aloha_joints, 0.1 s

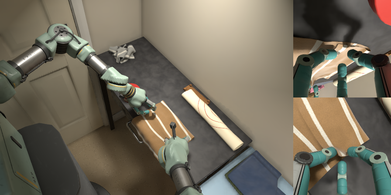R joints 86 35 -113 100 -143 44 -43, 605 -104 873, 51 33 -79, 52 -86 -3, 24, tips 0 -20 147, 17 10 147, -18 10 147. L joints 89 35 -116 100 -141 45 138, 603 117 872, 50 -30 -81, 49 87 -2, 23, tips 0 20 147, 17 -10 146, -17 -10 146. Torso joints 390. Base. Camera 256 -357 1732, 34 50 -80, 84 -55 2
[1.546, 0.608, -2.026, 1.741, -2.467, 0.779, 2.404, 0.16, 0.000, 0.020, 0.147, 0.017, -0.010, 0.146, -0.017, -0.010, 0.146, 1.506, 0.608, -1.976, 1.739, -2.499, 0.773, -0.753, 0.17, 0.000, -0.020, 0.147, 0.017, 0.010, 0.147, -0.018, 0.010, 0.147, 0.390, 0.000, 0.000, 0.000]

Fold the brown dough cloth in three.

[1.544, 0.628, -2.021, 1.791, -2.509, 0.809, 2.427, 0.17, 0.000, 0.019, 0.147, 0.017, -0.009, 0.146, -0.017, -0.010, 0.146, 1.499, 0.629, -1.971, 1.793, -2.550, 0.805, -0.724, 0.17, 0.000, -0.020, 0.147, 0.017, 0.009, 0.147, -0.017, 0.010, 0.147, 0.390, 0.000, 0.000, 0.000]
